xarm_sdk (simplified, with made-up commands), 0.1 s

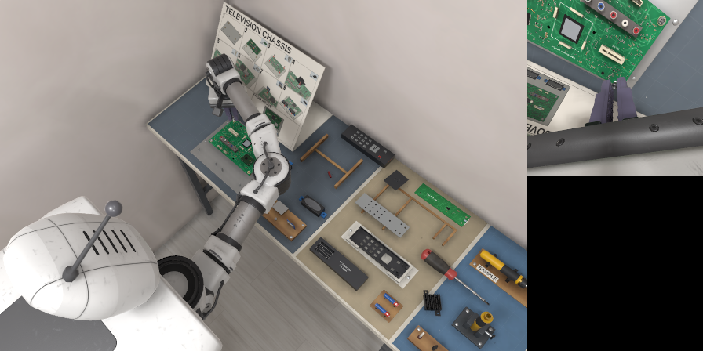R 731 399 63, -1 -1 -100, -68 73 0, 8. Base. Camera 245 -395 1282, 28 41 -87, 70 -71 -10
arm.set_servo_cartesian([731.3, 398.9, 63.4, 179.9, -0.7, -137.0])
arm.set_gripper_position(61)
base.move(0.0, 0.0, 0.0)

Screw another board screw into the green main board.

arm.set_servo_cartesian([739.2, 411.5, 42.4, 180.3, -0.6, -135.7])
arm.set_gripper_position(0)
